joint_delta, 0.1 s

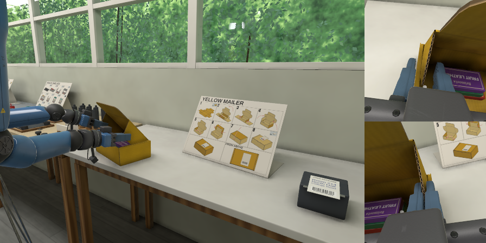R joints -31 -15 95 -89 -40 95, 512 -122 119, 98 -16 -14, -16 -99 2, 6. L joints -17 -12 105 -14 -26 14, 548 97 129, 91 -17 -39, -19 -98 -1, 31. Torso joints 736. Base. Camera -90 -871 405, 78 59 -23, 61 -79 1

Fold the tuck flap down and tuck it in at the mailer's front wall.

R500500500499500501494 L510459582539435427519 B500500500
